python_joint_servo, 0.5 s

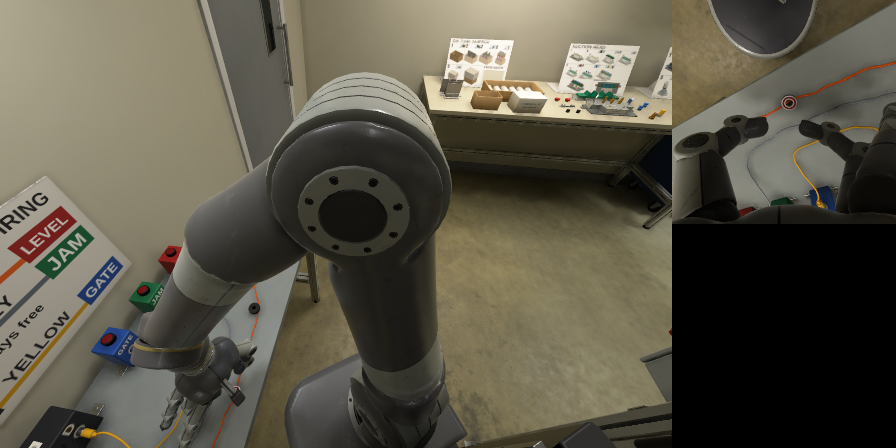R joints -16 10 44 138 -23 42 -59, 246 288 68, 1 -1 -100, -46 89 -1, 37, tips 0 -32 158, 30 125 157, 0 29 160, -30 124 157. Torso joints 741. Base. Camera 13 125 750, 63 -27 -73, -40 -92 0
arm.servo_j([-0.276, 0.172, 0.762, 2.409, -0.408, 0.727, -1.022])
arm.gripper.move(0.037)
arm.move_thumb(0.000, -0.032, 0.158)
arm.move_index(0.030, 0.125, 0.157)
arm.move_middle(0.000, 0.029, 0.160)
arm.move_ring(-0.030, 0.124, 0.157)
torso.move(0.741)
base.move(0.000, 0.000, 0.000)

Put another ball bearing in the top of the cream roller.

arm.servo_j([-0.313, 0.205, 0.753, 2.424, -0.430, 0.675, -0.940])
